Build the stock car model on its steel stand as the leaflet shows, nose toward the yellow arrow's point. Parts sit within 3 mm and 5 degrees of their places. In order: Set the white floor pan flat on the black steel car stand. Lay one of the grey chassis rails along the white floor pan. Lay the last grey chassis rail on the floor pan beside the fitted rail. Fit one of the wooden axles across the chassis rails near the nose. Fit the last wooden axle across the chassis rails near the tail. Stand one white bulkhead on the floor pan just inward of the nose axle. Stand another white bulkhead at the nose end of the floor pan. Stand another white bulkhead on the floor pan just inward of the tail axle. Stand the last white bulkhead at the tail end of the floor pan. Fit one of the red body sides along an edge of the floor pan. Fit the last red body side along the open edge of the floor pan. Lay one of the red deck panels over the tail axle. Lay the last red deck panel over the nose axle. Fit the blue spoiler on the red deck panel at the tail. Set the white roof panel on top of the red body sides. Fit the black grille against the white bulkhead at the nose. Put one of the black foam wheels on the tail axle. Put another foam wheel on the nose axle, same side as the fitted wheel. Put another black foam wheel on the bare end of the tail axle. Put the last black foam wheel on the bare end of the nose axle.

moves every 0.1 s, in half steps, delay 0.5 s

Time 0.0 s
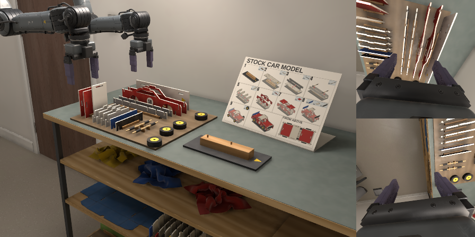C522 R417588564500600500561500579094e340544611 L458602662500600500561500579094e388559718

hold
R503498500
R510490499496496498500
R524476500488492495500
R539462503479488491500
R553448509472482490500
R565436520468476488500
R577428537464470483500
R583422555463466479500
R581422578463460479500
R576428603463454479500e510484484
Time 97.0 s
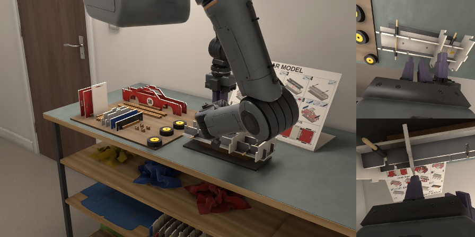C522 R556622543547549573416500555000e546564423 L532612554501600500579499439016e506499609

L412508556e368504531
L412510556e369494521
L410508557e362494507
L410508557
L410508557
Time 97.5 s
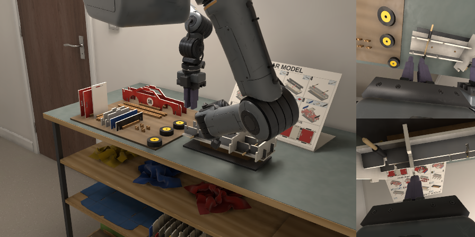C522 R556622543547549573416500555000e546564423 L507614570500600500579500439016e474504624

L412508556
L412508556
L410508557
L413508557
L412508556
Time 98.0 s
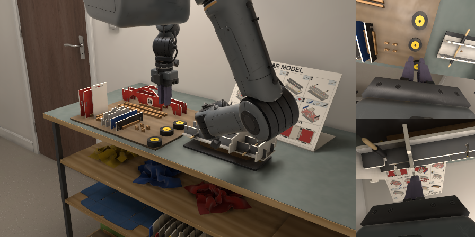C522 R556622543547549573416500555000e546565423 L483616586500600500579500439016e437500626

L412508556
L412508556
L412508556
L414510554
L426522547
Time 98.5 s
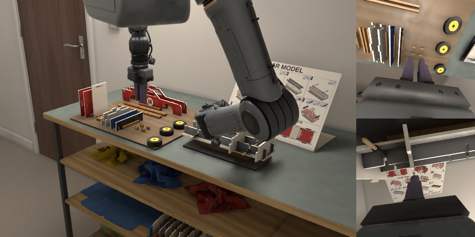C522 R556622543547549573416500555000e546565423 L458619603500600500579500439016e410492616

L441538537e517504513
L468546520e535516530
L489546505e541524531
L499528498
hold
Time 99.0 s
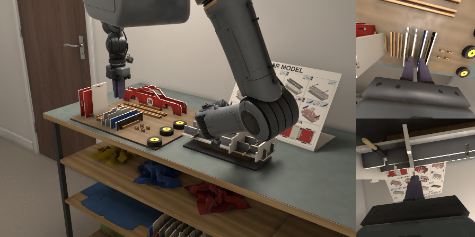C522 R556622543547549573416500555000e546565423 L435622618500600500579500439016e400486610

L498500501
hold
hold
hold
L501518497
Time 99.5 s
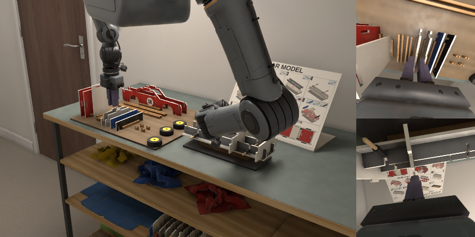C522 R556622543548549573416500555000e546564423 L431631621500600500579500439016e408489615

L501534497
L502538496
L499534498
L500520500
L500506500
hold
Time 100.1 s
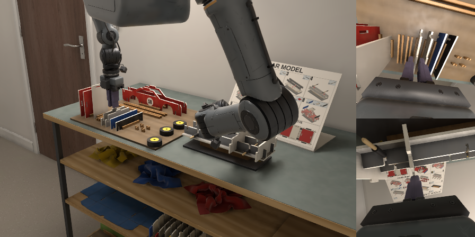C522 R556622543548549573416500555000e546564423 L431635621500600500579500439016e411492617

L497500499500500500485
hold
hold
L500500500
hold
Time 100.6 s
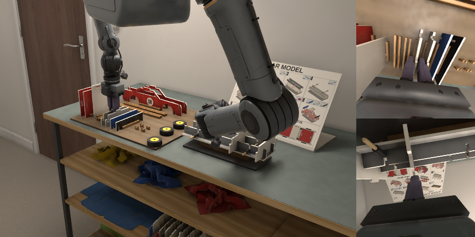C522 R556622543548549573416500555000e546564423 L431639621500600500579500439016e415496618

hold
hold
hold
L499472498
L501442497
L507418496
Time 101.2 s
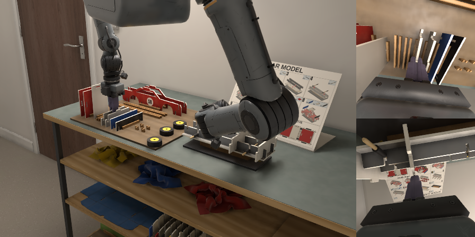C522 R556622543548549573416500555000e546564423 L431639621500600500579500439005e415496618

L519412488e451442464
L546436471
L574468453
L592486444
L593494441
L591496442
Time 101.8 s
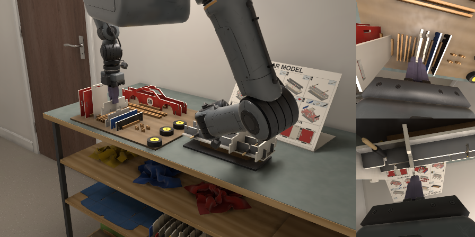C522 R556622543547549573416500555000e546564423 L434623620500600500579500439005e403484612

L590496443
L590496443
L591494442
L592494444
L592496444e599550525
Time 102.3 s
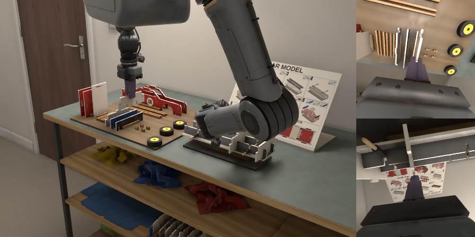C522 R556622543548549573416500555000e546564423 L457618605500600500579500439005e410489617

L590496443
L591494445
L590494443
L590494443
L591494442
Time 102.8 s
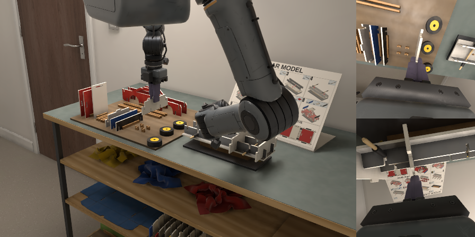C522 R556622543548549573416500555000e546565423 L482616589500600500579500439005e432503624

L591496442
L592496444e616520470
L591496445
L582504450
L568518455
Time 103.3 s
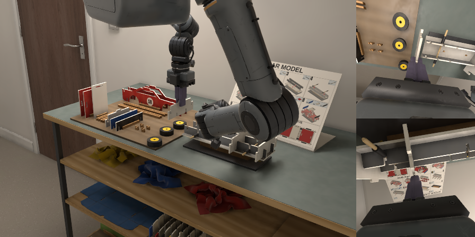C522 R556622543548549573416500555000e546565423 L508614573500600500579500439005e463514623

L540534473
L514542491500500500500
L498530501
hold
hold
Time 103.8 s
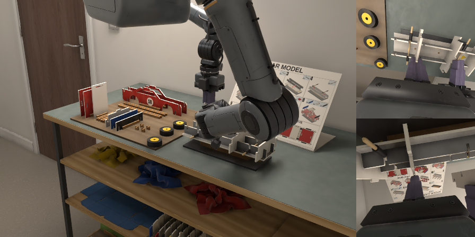C522 R556622543548549573416500555000e546565423 L531616558500600500579500439005e490520613

hold
hold
hold
hold
hold
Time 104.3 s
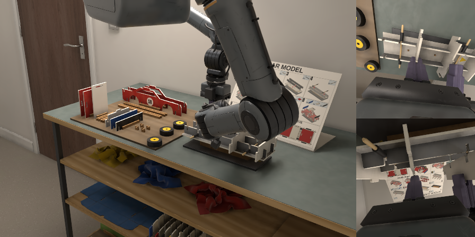C522 R556622543548549573416500555000e546565423 L533621557500600500579500439005e491523610

hold
L497506499
L497510499
L499514498
L499516498
L499516498
L500514500
L500512500
L500510500
L499508498
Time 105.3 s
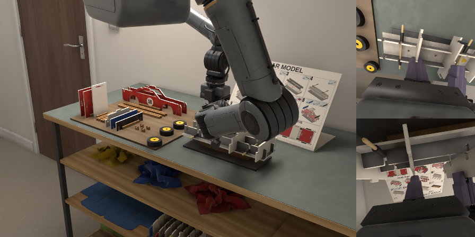C522 R556622543548549573416500555000e546565423 L532624557500600500579500439005e491525610

L499506498
hold
hold
hold
L499508498
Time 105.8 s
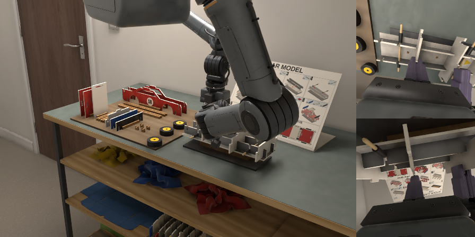C522 R556622543548549573416500555000e546565423 L533627557500600500579500439005e491526609

L499514498
L499512498
L500508500
L500506500
L499502498500500500514
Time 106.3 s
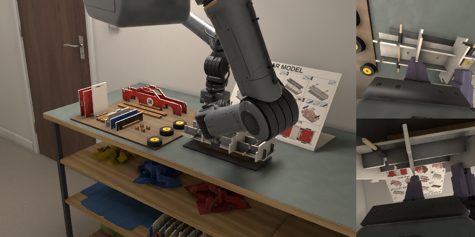C522 R556622543548549573416500555000e546565423 L532628557500600500579500439005e491527609

hold
hold
hold
hold
hold
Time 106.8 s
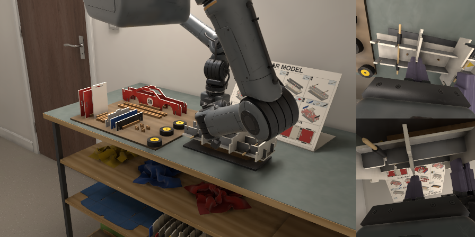C522 R556622543548549573416500555000e546565423 L532630557500600500579500439005e490528608

hold
hold
hold
L493476504
L481454512500500500497
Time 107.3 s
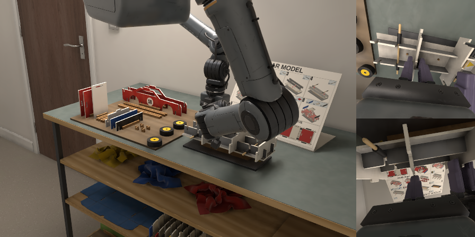C522 R556622543548549573416500555000e546565423 L532630557500600500579500439019e491528608

L451466531
L420490546e426474544
L404502554
L406502557
L405502555
L407502554
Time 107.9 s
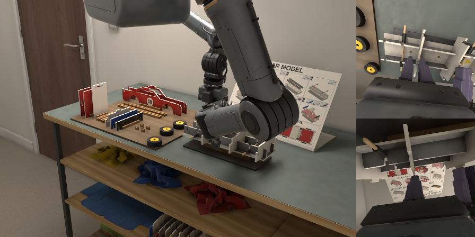C522 R556622542548549573416500555000e546565423 L527624560500600500579500439019e485524613

L405504555
L406504557
L407504554
L407502554
L405502555
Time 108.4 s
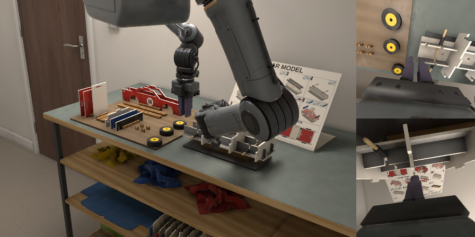C522 R556622543547549573416500555000e546565423 L502624576500600500579500439016e457516623

L406502557
L408504556
L407504554
L407502554
L408502556
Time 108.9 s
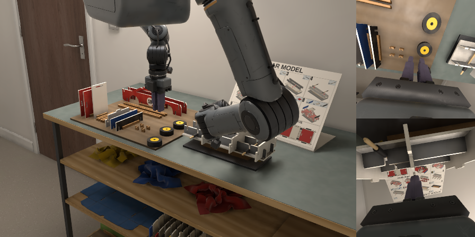C522 R556622543547549573416500555000e546565423 L476625592500600500579500439016e429503623

L409502555
L414506552
L440522533
L472534515
L493524504
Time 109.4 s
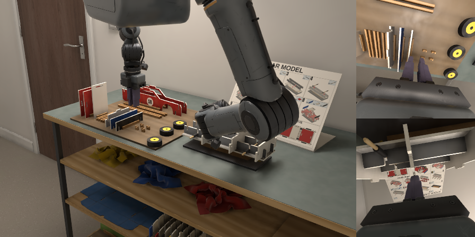C522 R556622543547549573416500555000e546565423 L450625609500600500579500439016e412491617

L497508499
hold
hold
hold
hold
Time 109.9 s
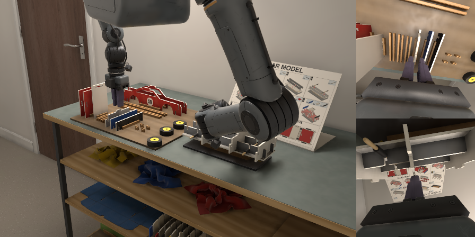C522 R556622542548549573416500555000e546565423 L437631617500600500579500439016e410490617

L499518498
L499534498
L501538497
L499534498
L497520499
L499506498
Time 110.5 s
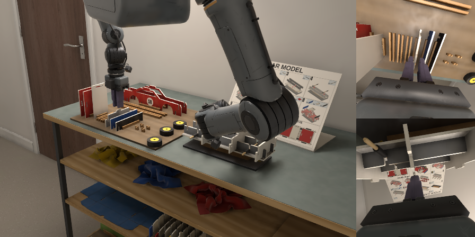C522 R556622543547549573416500555000e546565423 L437632617500600500579500439016e411491617

hold
L499500498500502500485
L500500500
hold
hold
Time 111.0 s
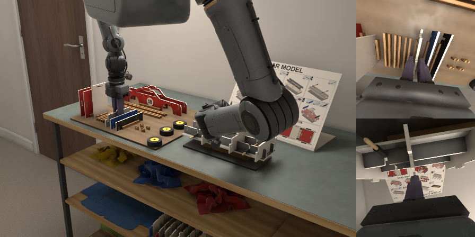C522 R556622543548549573416500555000e546565423 L437639617500600500579500439016e415497619

hold
hold
hold
hold
L500474500
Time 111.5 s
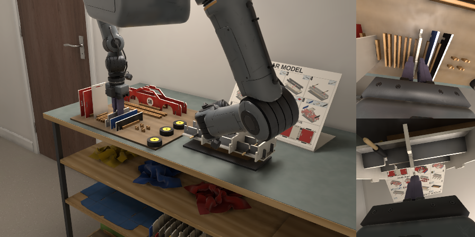C522 R556622543548549573416500555000e546565423 L437639617500600500579500438008e415497619

L503446498
Re498500501 L515432490e458454479
L534432479
L560454464
L579482453
L592494447
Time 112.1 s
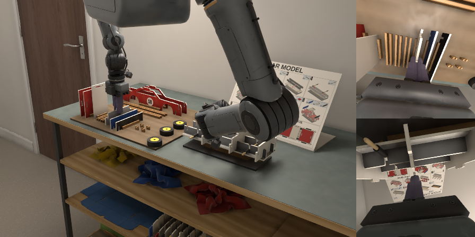C522 R556622543547549573416500555000e546565423 L437633617500600500579500438005e412492617

L591494450
L588494449
L590494448
L590492448
L588492449
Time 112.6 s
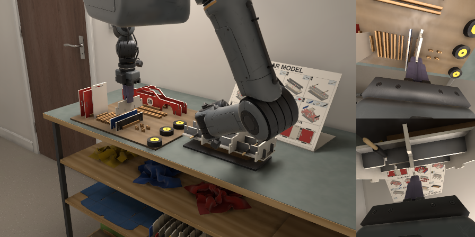C522 R556622543548549573416500555000e546564423 L455623606500600500579500438005e412491617

L588494449e593540519
L590494448
L589492451
L587494447
L587494450
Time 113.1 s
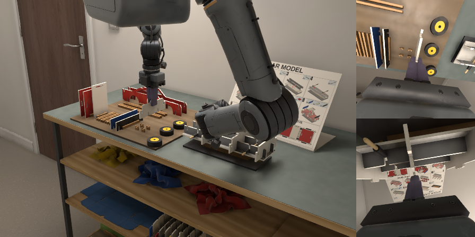C522 R556622543548549573416500555000e546564423 L480620591500600500579500438005e430503623

L580496454
L557508466
L532520480
L514516491
L503506498
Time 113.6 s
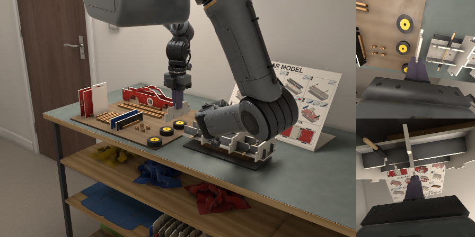C522 R556622543548549573416500555000e546564423 L504619577500600500579500438005e458514624

hold
hold
hold
hold
hold
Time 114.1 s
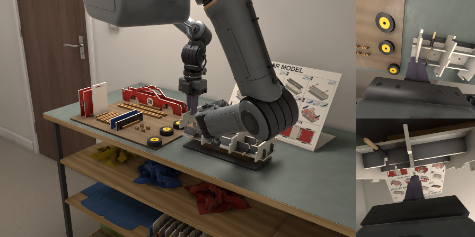C522 R556622543548549573416500555000e546564423 L513621572500600500579500438005e469518621

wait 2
L497506499
L497510499500498500500
L497514499
L500514500
L499516498
L499516498
L497512499
L498508501
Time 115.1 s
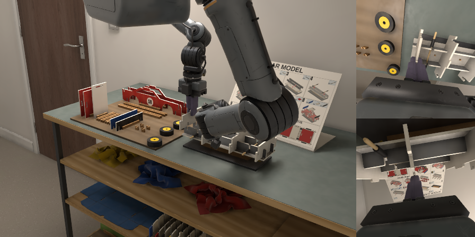C522 R556622543548549573416500555000e546564423 L513623572500600500579500439005e469519620

L498508501
L499508498
L499504498e507496500
hold
hold
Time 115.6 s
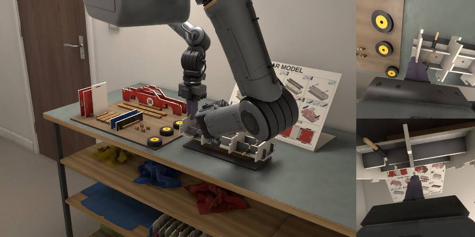C522 R556622543548549573416500555000e546564423 L513627572500600500579500439005e469521620

hold
L500506500
L500512500
L499512498
L499510498
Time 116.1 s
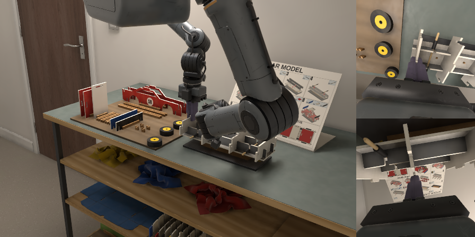C522 R556622543548549573416500555000e546564423 L513628572500600500579500439005e470520620

hold
L497502499500500500514
hold
hold
hold
hold
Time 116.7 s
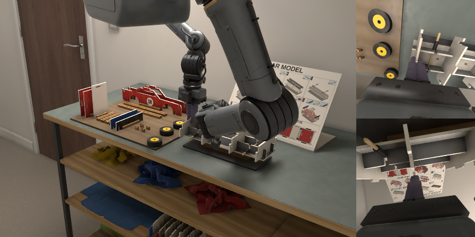C522 R556622543548549573416500555000e546564423 L513630572500600500579500439005e470522619

hold
hold
hold
R498492497497496502540 L498476504500498500500
R498478497496492500540 L493454511500494500500
R501478502494482499540 L481460538500482500500
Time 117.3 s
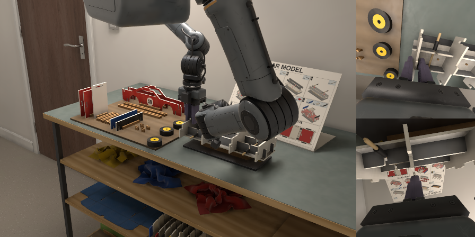C522 R556622543548549573416500555000e546564423 L513630572500600500579500439019e470522619

R501492502493472500540 L467480564500470500500
R502500499492466498540e557464481 L458492572498466501500
R502500499492464498536 L459496571498464501500
R503502498490464499500 L462496574500464500500
R502502499490464499500 L459496573500464500500
R500500500492466498500 L457494574500464500500
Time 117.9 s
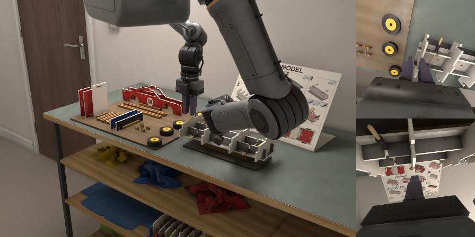C522 R556619542538552576410502543011e553561419 L509623580500600500587500450019e461515623

R501500497492466498500 L460494575502464499500
R502502496490464499500 L459496573501464502500
R504502495490464499500 L460496572500464500500
R503500498490464499500e537466521 L460494572500466500500
R501502497490464499500 L456494573501464502500
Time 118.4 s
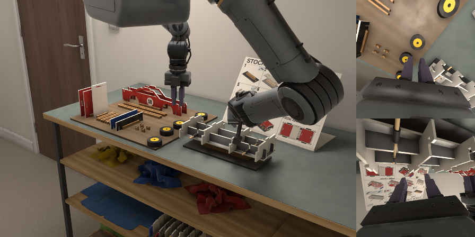C522 R556619542512559580401506511047e566551417 L498621600500600499599500483019e442508625

R502500496492466498500 L460494575500464500500
R501502494492466498500 L459496573500464500500
R501502494490464499500 L459496573500464500500
R504500495490464499500 L459494573500464500500
R504500495490466499500 L459494573503466501500
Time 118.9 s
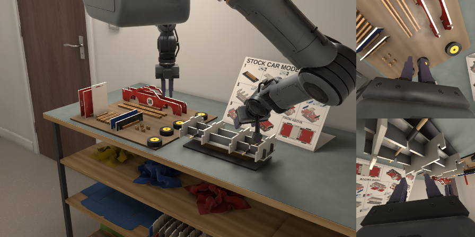C522 R557619541486566574403507476047e576542421 L486620621499600500598501518019e431501624

R503502493490466499500e522468550 L460496572503466501500
R503500493492464498500 L459494573500464500500
R506502494492466498500 L460494575500464500500
R503518493492470498500 L460496572500466500500
R503534493493474500500 L465500565500468500500
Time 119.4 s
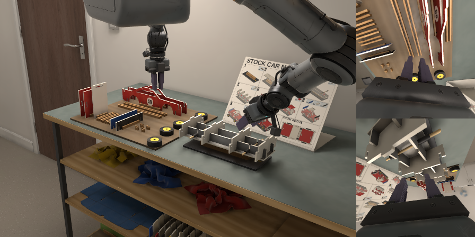C522 R557620539464572560417504445047e582535431 L475618642500600500587500550019e425498623

R502542499496486500500 L473516543500478500500
R500542500 L487530520501490502500
R498532497 L496524505
R502520499
hold
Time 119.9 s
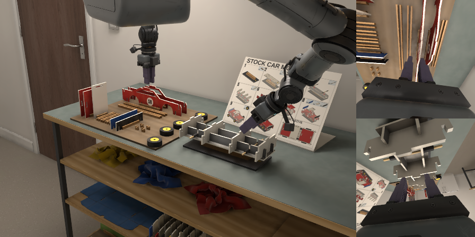C522 R558623537450576541437500422047e585530446 L465617662500600499565500576019e426498623

L500500500
hold
L500500500
hold
hold
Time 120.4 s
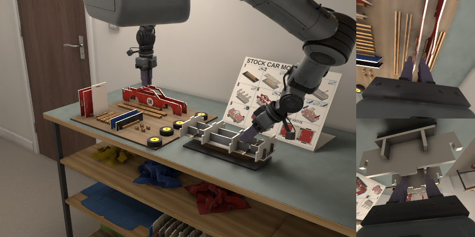C522 R559630538448576540439500421047e583532449 L463621665499600500562501579019e428501623

L500518500e515504505
L501538502499498498500
L502542503
L497536499
L500520500
R499510498499500498500 L500506500
hold
L500500500500500500482
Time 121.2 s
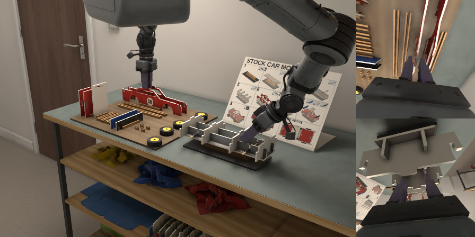C522 R559630538448576540439500421047e583532449 L464627665500600499561501579019e433504624

L498500501
hold
hold
hold
hold
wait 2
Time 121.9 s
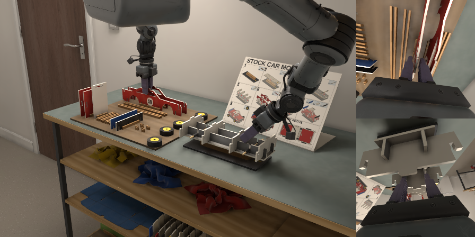C522 R559630538448576540439500421047e583532450 L464631665500600499561501579019e434506624

L500472500
L500440500
L498414501
L500402496
L503400482
L506410461
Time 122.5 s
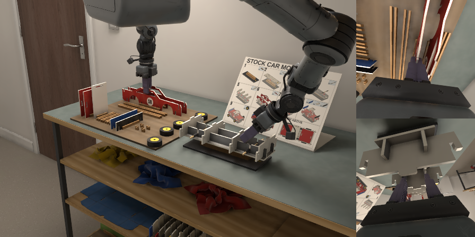C522 R559630538448576540439500421047e583532450 L464630665500600499561501579005e433504624

L510442430
L516476405
L518500394
L520508393
L519510391
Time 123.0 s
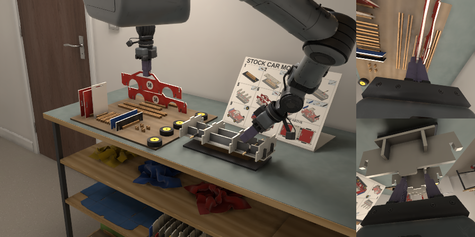C522 R559630538448576540439500421047e583532450 L464605663500600500561500579004e418492621

L517510392
L518510394
L518510394
L518508394
L518508394
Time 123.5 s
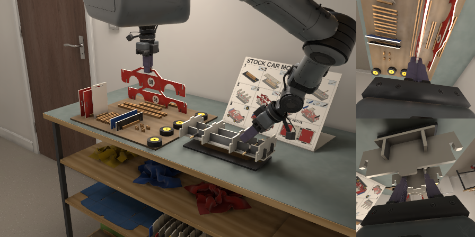C522 R559630538448576540439500421047e583532450 L468601636500600500561500579004e411487617

L519510396500500500500
L521510395
L524508395e564544523
L530504398
L544500406
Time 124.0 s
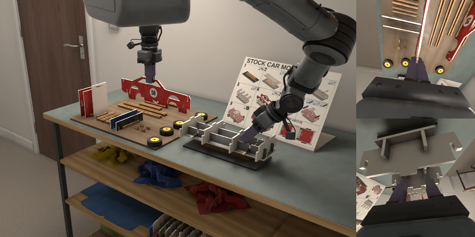C522 R559630538448576540439500421047e583532450 L473603606500600500561500579004e415490619

L553500408
L564496414
L573492421e665548488
L581488430e676514479
L586486438500500500500e674480468
